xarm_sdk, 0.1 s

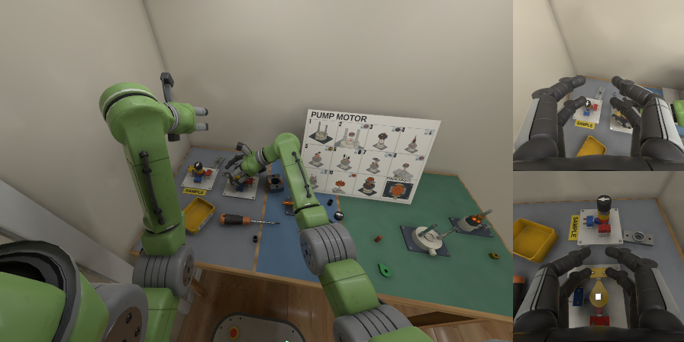R 584 183 63, 1 77 -64, 100 -2 -1, 20, tips 18 -18 147, 18 18 147, -18 18 146, -18 -19 147. L 550 263 313, 81 12 -57, 14 -99 0, 37, tips 18 26 147, 18 -27 147, -18 -27 147, -18 27 147. Base. Camera 111 13 625, 66 10 -74, 15 -99 0
right.set_servo_cartesian([583.9, 183.3, 62.8, -179.5, -50.5, 88.6])
right.set_gripper_position(133)
right.move_thumb(18.4, -18.1, 146.8)
right.move_index(18.4, 17.6, 146.7)
right.move_middle(-18.4, 18.4, 146.4)
right.move_ring(-18.4, -19.0, 146.6)
left.set_servo_cartesian([549.5, 263.3, 313.4, -179.9, -55.3, 8.0])
left.set_gripper_position(247)
left.move_thumb(18.4, 26.1, 146.7)
left.move_index(18.4, -26.6, 146.7)
left.move_middle(-18.4, -26.8, 146.7)
left.move_ring(-18.4, 26.7, 146.6)
base.move(0.0, 0.0, 0.0)

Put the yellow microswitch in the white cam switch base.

right.set_servo_cartesian([584.0, 183.1, 61.8, -179.4, -50.4, 88.6])
right.set_gripper_position(250)
right.move_thumb(18.4, -26.8, 146.8)
right.move_index(18.4, 26.6, 146.6)
right.move_middle(-18.4, -6.6, 131.4)
right.move_ring(-18.4, 6.0, 131.6)
left.set_servo_cartesian([549.8, 263.3, 313.4, -179.7, -55.3, 7.9])
left.set_gripper_position(248)
left.move_thumb(18.4, 26.2, 146.7)
left.move_index(18.4, -26.7, 146.7)
left.move_ring(-18.4, 27.4, 146.9)
base.move(0.1, 0.1, 0.0)
